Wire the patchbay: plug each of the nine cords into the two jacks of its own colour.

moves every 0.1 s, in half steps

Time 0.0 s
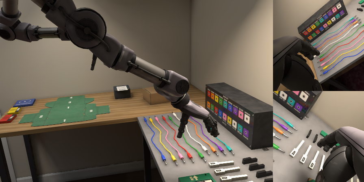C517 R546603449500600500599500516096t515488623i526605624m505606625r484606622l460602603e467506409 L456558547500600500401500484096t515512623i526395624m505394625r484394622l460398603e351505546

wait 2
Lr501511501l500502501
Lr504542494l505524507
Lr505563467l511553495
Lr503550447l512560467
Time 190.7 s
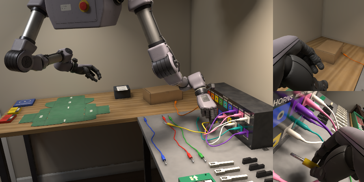C517 R586632534510599496517494402006t515535624i521557626m505555625r488543556l472540551e526553506 L436586606565575486458521412022t515472624i522435625m505434625r489460566l473462559e368540516

R521500503501502498500
R533500507500502496500
R537500507500502496500
R533500507
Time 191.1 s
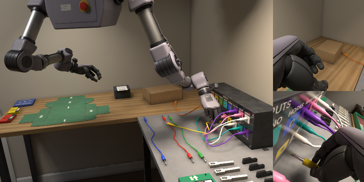C517 R592632535512599496515494401006t515535624i521557626m505555625r488543556l472540551e529552510 L436586606565575486458521412022t515472624i522435625m505434625r489460566l473462559e368540516

R526500503
R519500504
R514500503
hold
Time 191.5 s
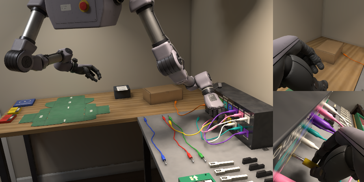C517 R596632535512599496515494401006t515535624i521557626m505555625r488543556l472540551e532551513 L436586606565575486458521412022t515472624i522435625m505434625r489460566l473462559e368540516

R503500499
hold
hold
R506500501
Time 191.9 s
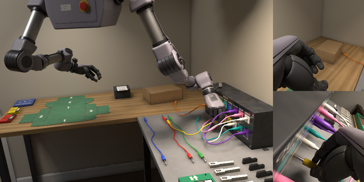C517 R597632535512599496515494401006t515535624i521557626m505555625r488543556l472540551e532551513 L436586606565575486458521412022t515472624i522435625m505434625r489460566l473462559e368540516

R511500501t506536482i498475487
R514498503
R514496503
R516496504
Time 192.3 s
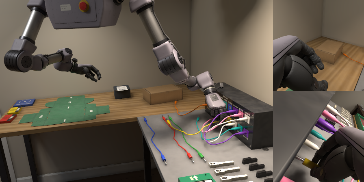C517 R598632535512599495515494401006t515535624i521557625m505555625r488543556l472540551e533551514 L435586606565575486458521412022t515472624i522435625m505434625r489460566l473462559e368540516

R515496506
R510496506
R507498504
hold
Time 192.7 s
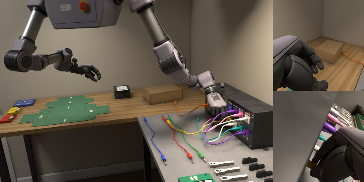C517 R600631536512599495515494401006t515535624i521557625m505555625r488543556l472540551e534551515 L435586606565575486458521412022t515472624i522435625m505434625r489460566l473462559e368540516

hold
R508498502501500498500
hold
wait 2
R504500505t508540479i498473486m500483491
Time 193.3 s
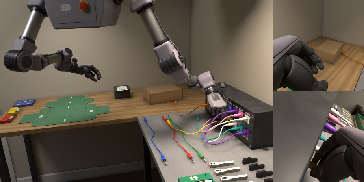C517 R600632536512599495515494401006t514535624i521557625m505555625r488543556l472540551e534551515 L435586606565575486458521412022t515472624i522435625m505434625r489460566l473462559e368540516

R501502503t508540478i498472485
Rm500483490
Rt506532486i498479490m500487493
Rt502512497i499492498m500496498
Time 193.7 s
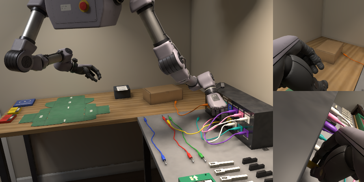C517 R600632536512599496515494401006t515535624i521557625m505555625r488543556l472540551e534551515 L435586606565575486458521412022t515472624i522435625m505434625r489460566l473462559e368540516

Rt499500500i500501500m500501500
Rt500500499
R502502501t500500499i500501499
Rt500500499m500501500
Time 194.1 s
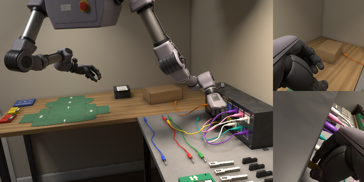C517 R600632536512599496515494401010t514533624i522559626m505557625r488543556l472540551e534551515 L436586606565575486458521412022t515472624i522435625m505434625r489460566l473462559e368540516

Rt500498500i500502500m500503500
Rt501495500i501506500m500507500r500499503l500499502
Rm500507500r500498506l500499504
Rt500498500i500503500m500504500r500497507l500499504
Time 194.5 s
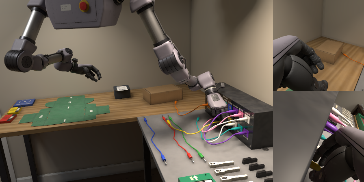C517 R600632536512599496515494401020t515529624i522564625m505563625r488541559l472539553e534551516 L436586606565575486458521412022t515472624i522435625m505434625r489460566l473462559e368540516

R498500499500502500500r500499506l500499505
R486500497499510502500t500501500r500500504l500499504
R475502495500516504500l500499504
R480502495500514504500r500500502
